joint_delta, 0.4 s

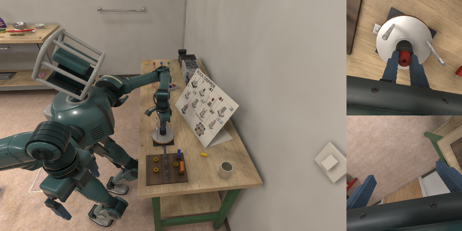R joints 5 131 23 99 -43 106 -158, 317 -361 333, 0 0 -100, 0 100 0, 110. L joints 95 49 -81 123 -80 99 -69, 360 170 97, 0 0 -100, -59 81 0, 20. Torso joints 240. Base. Camera 606 -522 820, -20 73 -66, 96 29 3

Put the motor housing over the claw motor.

L501500501500501501500512
